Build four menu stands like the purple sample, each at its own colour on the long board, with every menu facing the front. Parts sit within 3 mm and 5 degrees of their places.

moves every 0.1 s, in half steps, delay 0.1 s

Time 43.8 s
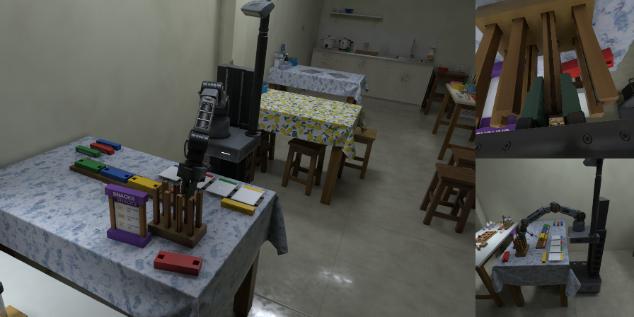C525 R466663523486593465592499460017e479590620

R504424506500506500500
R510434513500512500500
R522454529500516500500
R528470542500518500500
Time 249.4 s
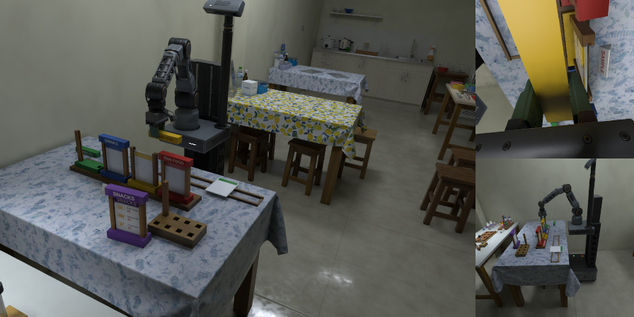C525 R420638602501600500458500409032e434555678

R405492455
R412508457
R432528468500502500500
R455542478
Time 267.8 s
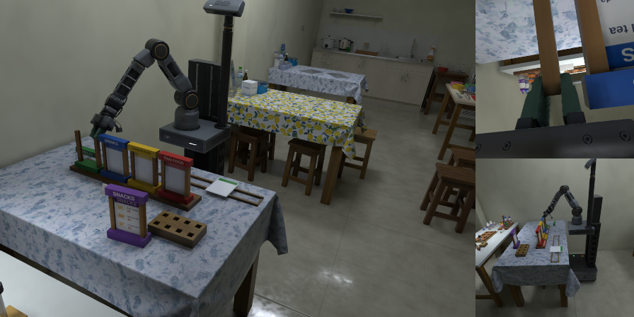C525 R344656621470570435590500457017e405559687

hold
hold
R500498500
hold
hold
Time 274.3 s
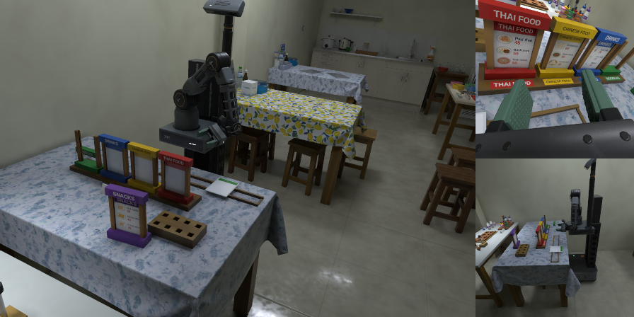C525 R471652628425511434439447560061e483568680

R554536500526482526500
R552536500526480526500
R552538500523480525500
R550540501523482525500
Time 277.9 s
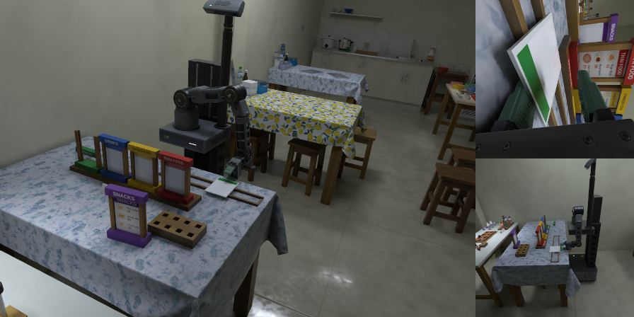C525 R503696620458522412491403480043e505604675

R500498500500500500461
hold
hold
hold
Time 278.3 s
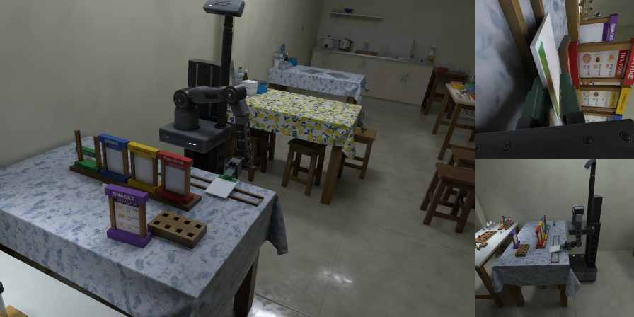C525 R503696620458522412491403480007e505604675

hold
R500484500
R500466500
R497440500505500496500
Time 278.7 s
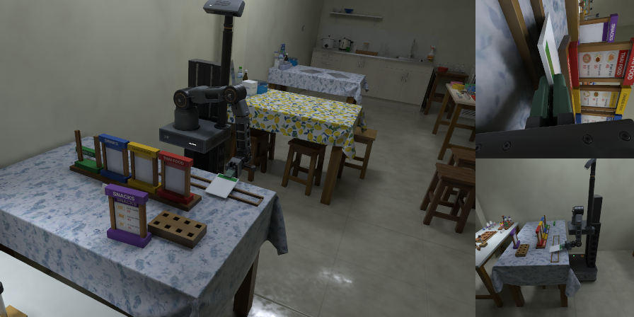C525 R504694620458523412491403480003e505601675

R496418501511500495500
R488400501514500492500
R481394501515502494500
R471394501517502493500
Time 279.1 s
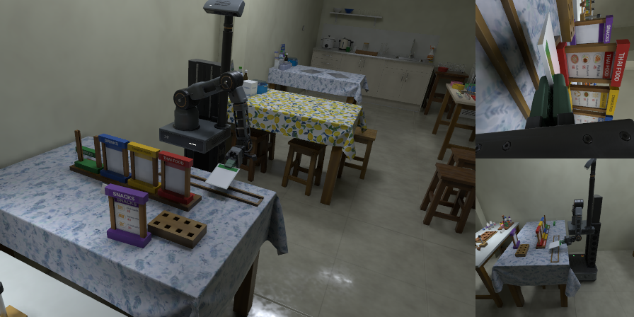C525 R502677620459532414486405472003e495580679

R464394501517500493500
R451398501516500491500
R442404502516500491500
R434410501517502493500
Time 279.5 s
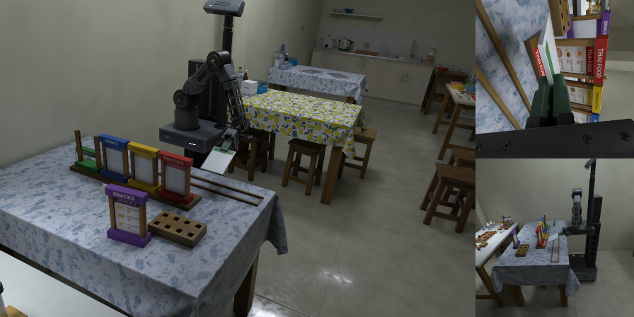C525 R495658620461543418482410461003e480563685

R427416501517502493500
R420422502517502493500
R415430505517500493500
R409436504517500493500
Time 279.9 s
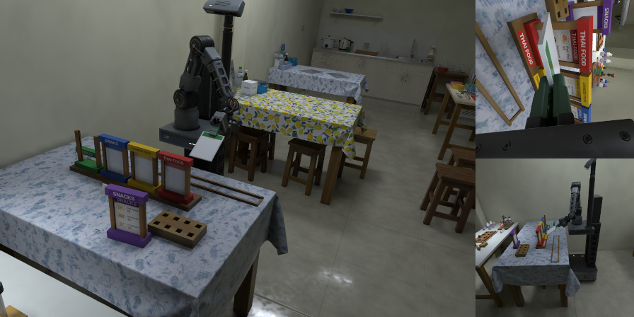C525 R480641621464556425476417450003e457550697

R405440505517500493500
R401446503517502493500
R399452504517502493500
R396458504517500493500
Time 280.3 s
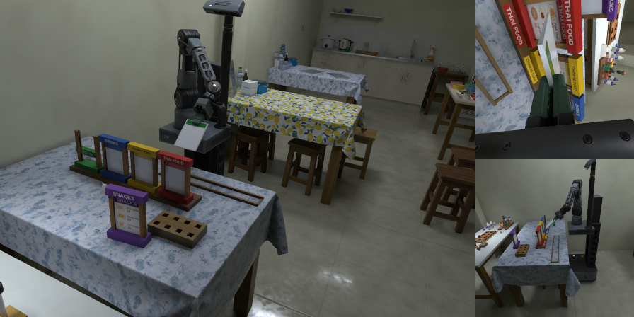C525 R460628622468567433471426440003e439546714

R395460505517500493500
R395464505517500493500
R393468506518500494500
R389472504520500493500
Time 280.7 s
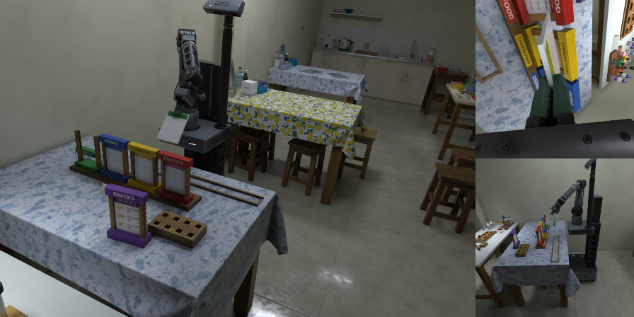C525 R436619623473577443466437430003e438548729

R388476505520500493500
R389480504519500491500
R390480505517500493500
R389482504520500493500
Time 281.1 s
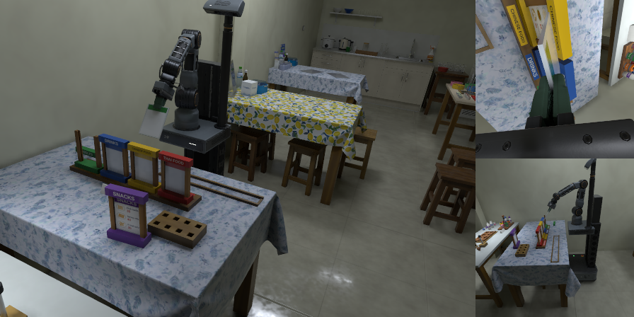C525 R416615624478585452463447424003e443548727

R388484505520500493500
R388486505520500493500
R388486505519500491500
R389488504519500491500
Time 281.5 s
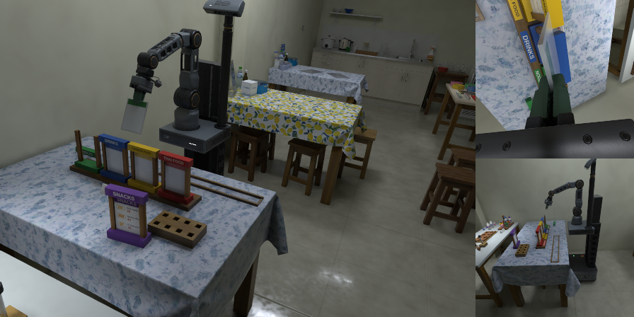C525 R392611625483591463461459418003e441546715

R389490504520500493500
R390490505520500493500
R389492507519500491500
R388496505519500491500
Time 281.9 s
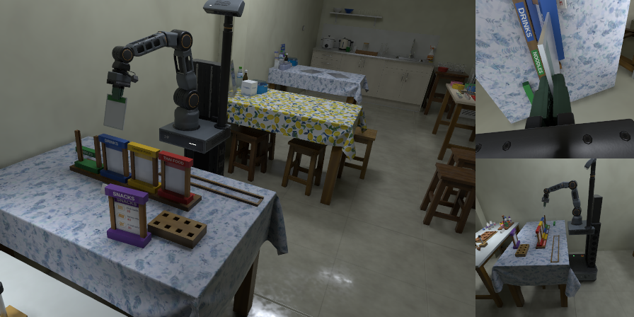C525 R369608626489596476459473413003e430548701

R388500505517500493500
R388504505517502493500
R390512505517502493500
R405526505517500493500
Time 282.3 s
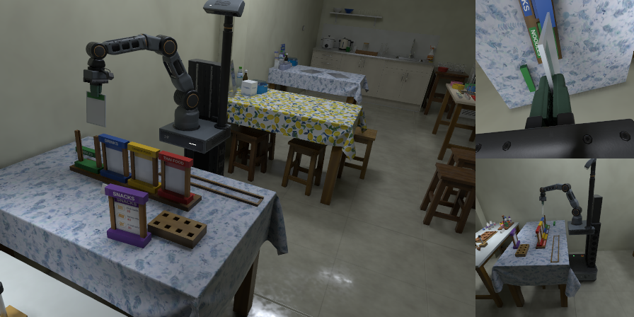C525 R346607627495599488457487410003e412556688

R425536505514500495500
R455536503510500497500
R481528501506500498500
R494516499
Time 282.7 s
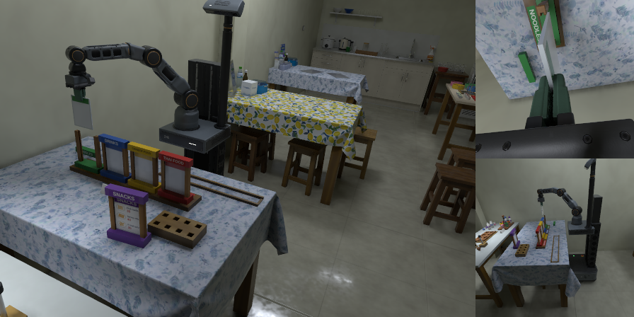C525 R330614628500600498457498410003e397568680

hold
hold
hold
R517504503504500509500
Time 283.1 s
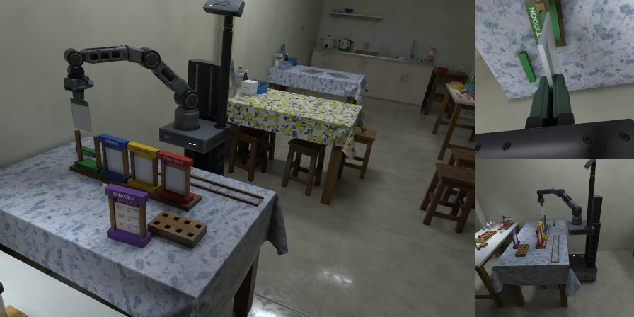C525 R329616628500600499457500410003e396569679

R529508506507500517500
R532504506509498519500
R522504504508500514500
R511510502
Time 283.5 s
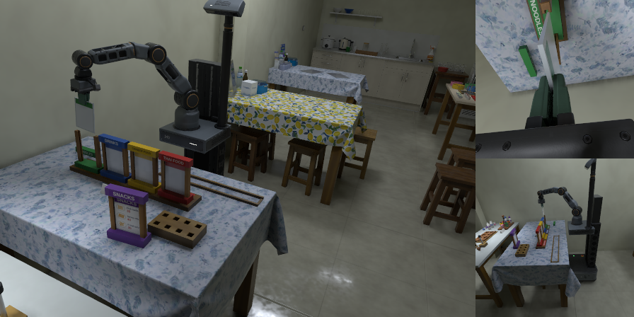C525 R334617629489599505457499410003e403563682

R506514501502500503500
R501516502
R498516501
R502512499499500498500
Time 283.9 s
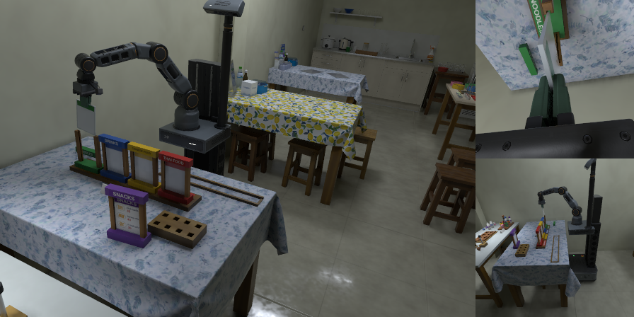C525 R335620629487599506457500410003e404562682

R502508499498500497500
R494508502497500492500
R487510507493500487500
R483516507492500486500
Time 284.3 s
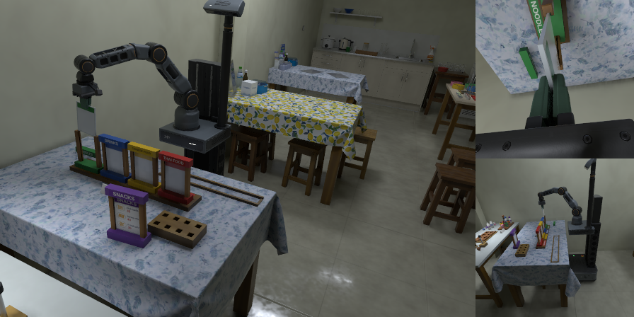C525 R334622629491600504457500410003e403563681

R484520509493500487500
R489514505
hold
hold
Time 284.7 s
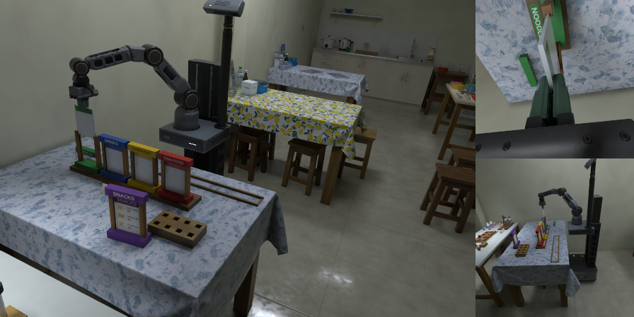C525 R332626631498600500457499410003e399566682

hold
R500518500
R500542500
R500568500
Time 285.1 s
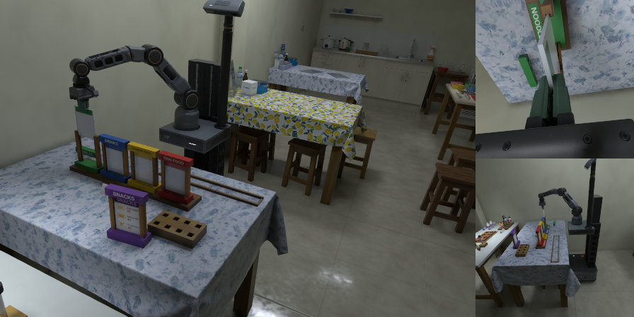C525 R332628631498600500457499410003e399566681

R500586500
R500598500
R500602500
R500592500
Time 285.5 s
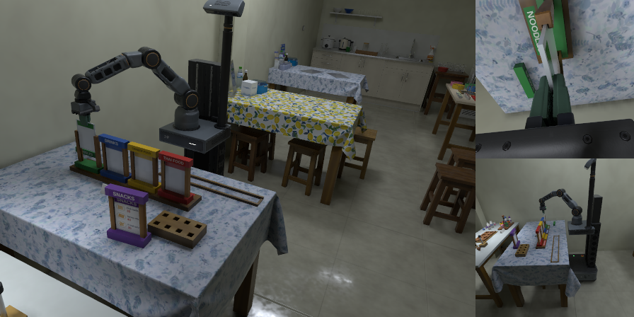C525 R332646630498600500457499410003e396569679

R501576502
R501552502
R500536500
R500518500
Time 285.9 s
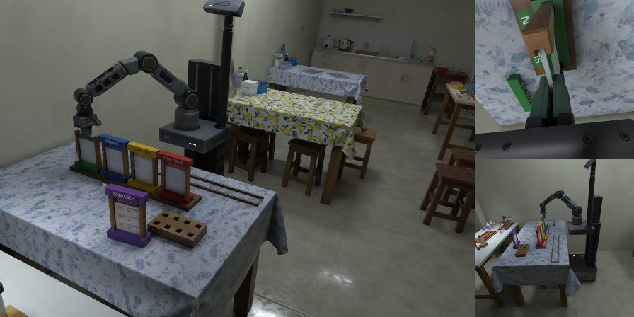C525 R331661631498600500457499410003e393574677

hold
hold
R502504499
R502504499502500499515
R502502499
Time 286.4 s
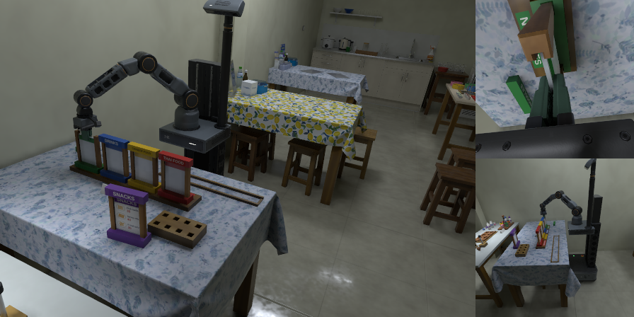C525 R331662631498600500457499410003e392574676

hold
hold
hold
hold
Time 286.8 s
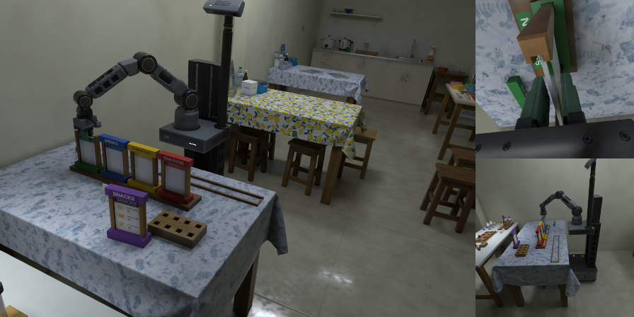C525 R332662630499600501457500410018e392575676

R500498500
hold
hold
hold
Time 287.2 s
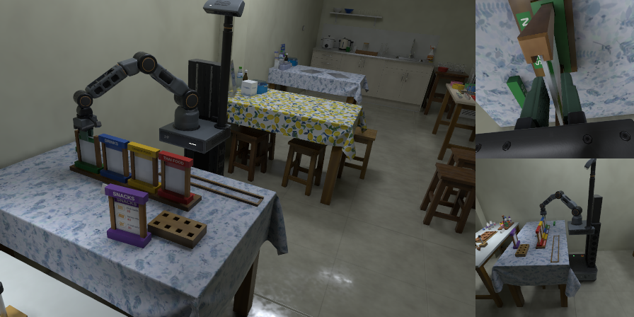C525 R332662630499600501457500410018e392575676

R500484500
R498464501500500500532
R498442504
R494432509
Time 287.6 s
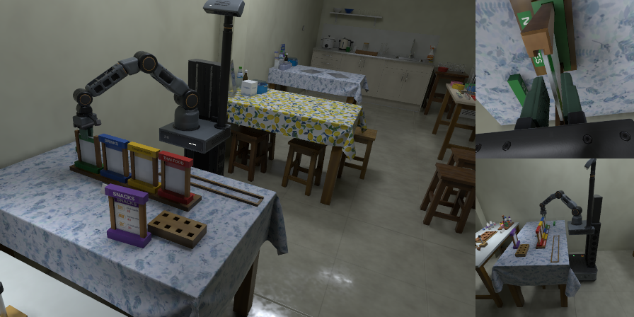C525 R332659630499600501457500410018e393573677

R481436531
R466452559
R452474584
R446494596499500498500
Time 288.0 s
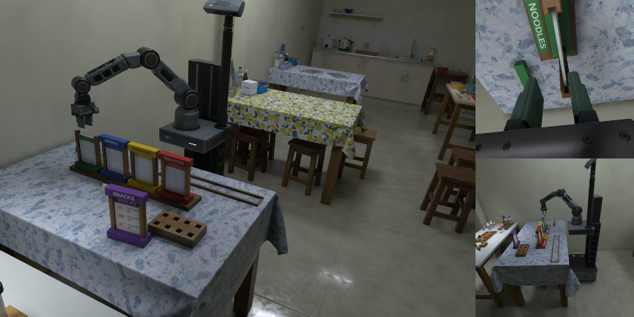C525 R328646637498600501457500410038e394569682

R442508601
R442518601
R444532597
R448546592
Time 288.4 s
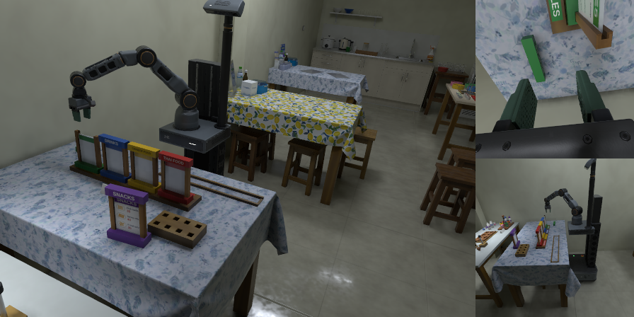C525 R316647657499600500457499410050e389570690

R453562581
R458578572
R465594557500500500500
R475602543
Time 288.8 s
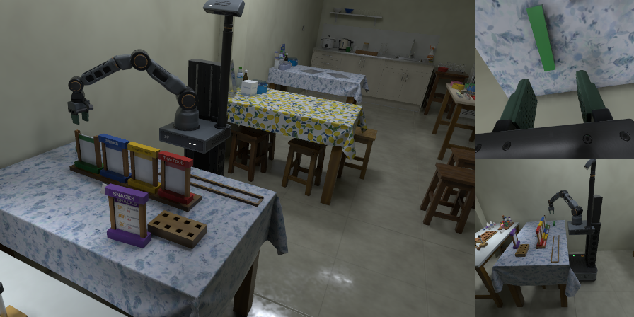C525 R305662677499600500457500410050e378579697

R486606528
R493598515500500500500
R497574507
R500548503
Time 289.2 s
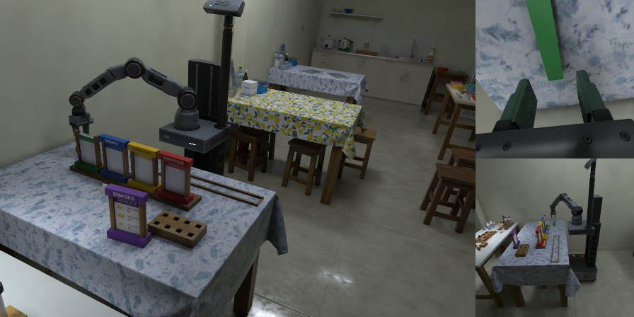C525 R302681682500600500457500410050e373587698

R500522500
hold
hold
hold
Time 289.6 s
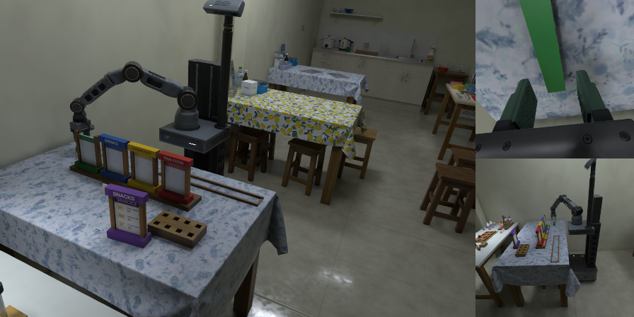C525 R302687682500600500457500410050e371591698

R502518503
R506538505
R506558505
R504564502
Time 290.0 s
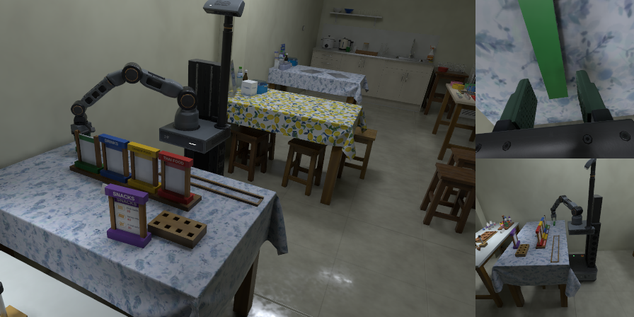C525 R302692683500600500457500410050e370593698

R503556500
R501540502500500500460
R500524500500500500460
R500514500500500500460
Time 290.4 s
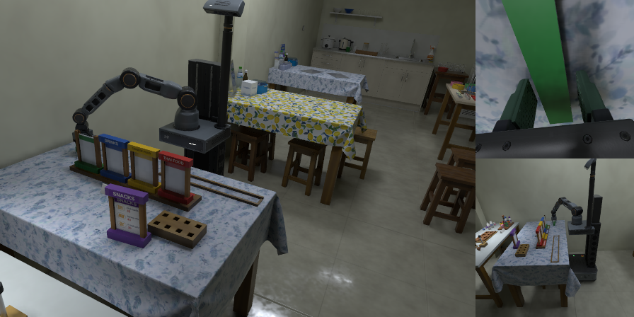C525 R303703683500600500457500410050e367600697

R500504500500500500460
R500500500500500500463
hold
hold
hold
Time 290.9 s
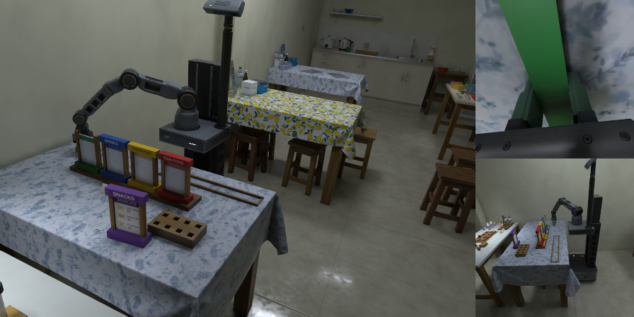C525 R303704683500600500457500410032e367601697

hold
R500484500
R500466500
R502440499
R502420499
R501404494
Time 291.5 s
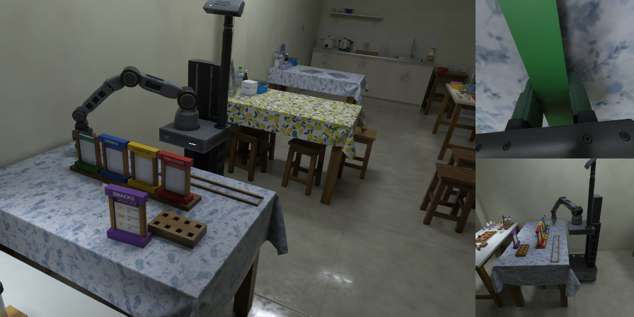C525 R303697683500600500457500410032e368596698

R501394492
R504390485
R506392481
R507396473
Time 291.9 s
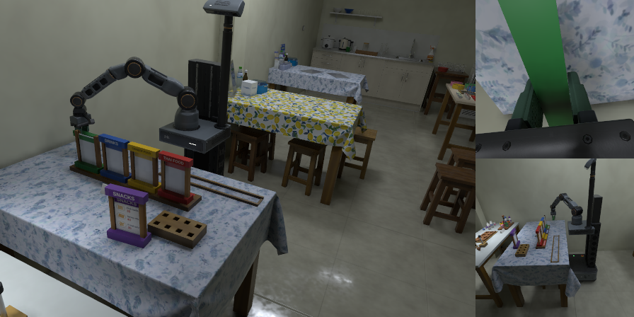C525 R303676681500600500457500410032e375584698

R509398464
R512404452
R517412441
R520424426
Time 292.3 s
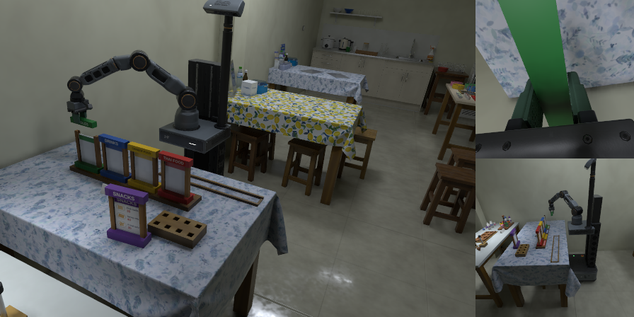C525 R306655674500600500457500410032e381576696

R525440415
R526460407
R527478401
R528494396
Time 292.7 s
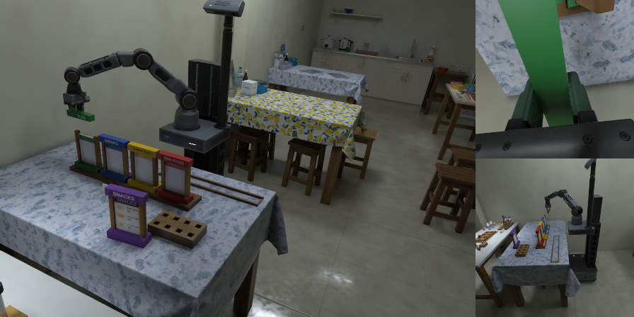C525 R311642657500600500457500410032e386573690

R529508397
R527516404
R525522415
R517518438
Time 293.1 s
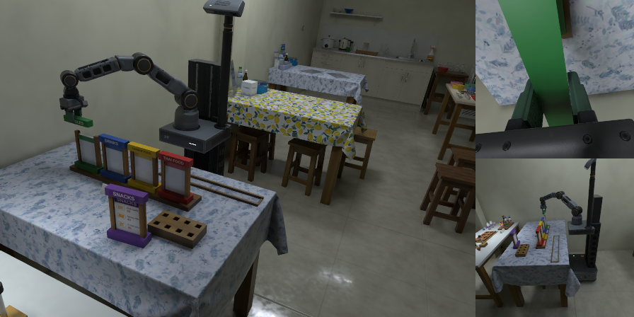C525 R317643634500600500457500410032e387579678

R512512462
R505506484
hold
hold
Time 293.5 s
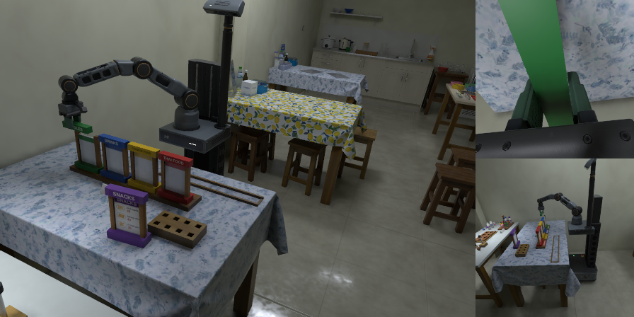C525 R319645626500600500457500410032e387581675

hold
R511502512
R524504522
R531506529
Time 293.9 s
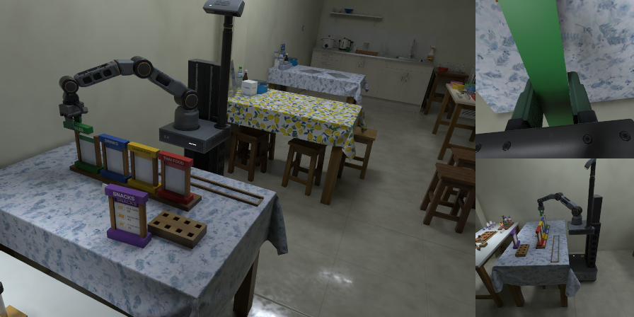C525 R321646628500600500457500410032e387580676

R530510528
R521516519
R511516512
R505516506
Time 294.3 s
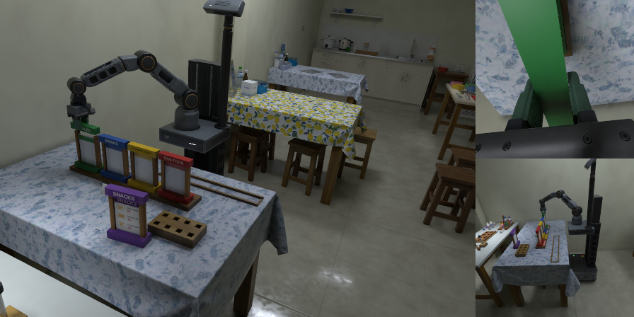C525 R326649633500600500457500410032e391573679

R501516502
R500518500
R502518499
R500518500
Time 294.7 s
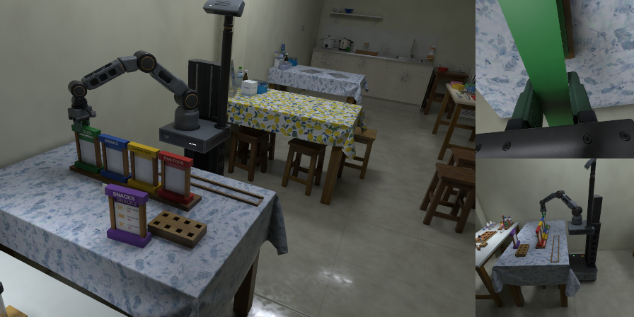C525 R326652633500600500457500410032e391574679

R500516500
R500512500
hold
R500500500501500502500
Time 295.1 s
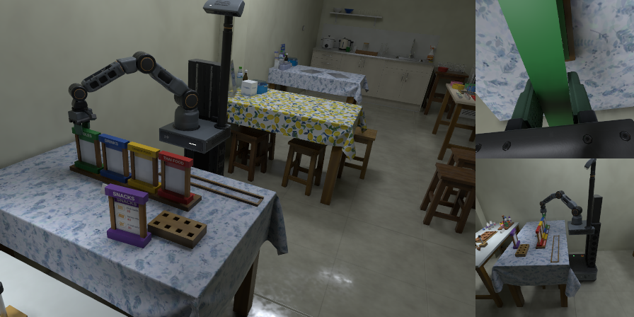C525 R326655633500600500457500410032e390575678

R500500500
hold
R500502500500500500512
R500500500
R500498500
R500498500
hold
